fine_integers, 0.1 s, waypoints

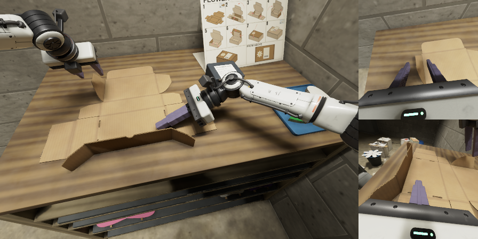R 478 40 839, -16 86 -48, 98 19 2, 0. L 684 296 911, 59 11 -80, 18 -98 1, 58. Base. Head -3 50. Camera 144 -4 1263, 64 -3 -76, -5 -100 0
47766,3986,83878,-13884,-16975,-8378,0,68428,29611,91076,-29174,-2693,-9779,5824,0,0,0,-534,8729

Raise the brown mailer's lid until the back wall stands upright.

47440,3593,81236,-14292,-17307,-7873,24,68822,29601,90358,-29239,-2712,-9753,5824,-2,1,2,-512,8724
